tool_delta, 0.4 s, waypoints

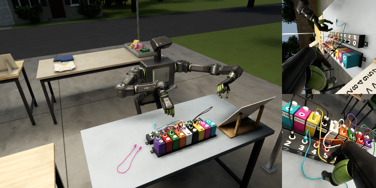R 198 828 1160, 19 98 5, 21 1 -98, 13, tips 15 27 124, 15 67 125, 7 43 75, -10 40 66, -21 39 59. L 564 695 1168, -6 70 -71, 100 0 -8, 13, tips 15 -27 124, 16 -66 126, 7 -44 74, -10 -40 66, -21 -39 59. Base. Camera 935, -2 49 87, 100 4 0

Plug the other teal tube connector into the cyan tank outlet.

R451497493503473458501t500500500i500500500m500500500r500500500l500500500 L500500500500500500501t500499500i500500500m500500500r500500500l500500500 B500500500
